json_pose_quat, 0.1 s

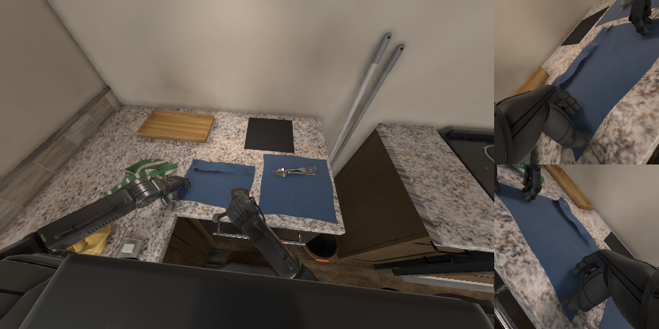R 371 73 928, 1 0 -100, 97 24 1, 40, tips 13 13 105, 18 66 105, 3 66 105, -11 66 102, -23 68 92. L 395 295 928, 0 -1 -100, -96 27 0, 40, tips 12 -13 104, 17 -66 105, 3 -66 105, -11 -66 102, -23 -68 92. Base. Head 6 54. Camera 124 10 1541, 58 6 -81, 10 -100 0
{"right": {"position": [0.371, 0.073, 0.928], "rotation": [0.002, 0.617, 0.787, 0.002], "gripper": 0.040, "thumb": [0.013, 0.013, 0.105], "index": [0.018, 0.066, 0.105], "middle": [0.003, 0.066, 0.105], "ring": [-0.011, 0.066, 0.102], "little": [-0.023, 0.068, 0.092]}, "left": {"position": [0.395, 0.295, 0.928], "rotation": [0.001, 0.603, -0.798, 0.003], "gripper": 0.040, "thumb": [0.012, -0.013, 0.104], "index": [0.017, -0.066, 0.105], "middle": [0.003, -0.066, 0.105], "ring": [-0.011, -0.066, 0.102], "little": [-0.023, -0.068, 0.092]}, "base": [0.000, 0.000, 0.000], "head": [0.100, 0.948]}

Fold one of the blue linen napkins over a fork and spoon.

{"right": {"position": [0.371, 0.073, 0.925], "index": [0.017, 0.066, 0.105]}, "left": {"position": [0.395, 0.295, 0.925], "gripper": 0.041, "thumb": [0.013, -0.013, 0.104]}}
